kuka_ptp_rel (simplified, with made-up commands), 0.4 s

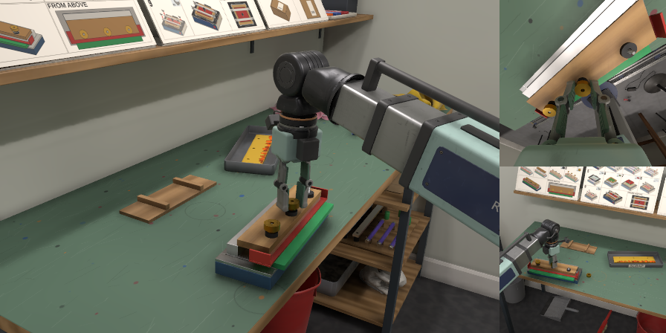R joints 18 104 54 54 0 -104 -165, 574 -175 94, 0 0 -100, -55 -84 0, 26. Torso joints 495. Base. Camera 235 565 469, 47 -81 -36, -86 -51 3

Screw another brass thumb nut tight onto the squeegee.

PTP_REL {A1 0.10, A2 -0.09, A3 0.4, A4 0.4, A5 0.20, A6 -0.13, A7 44.66}
GRIP(21.1)
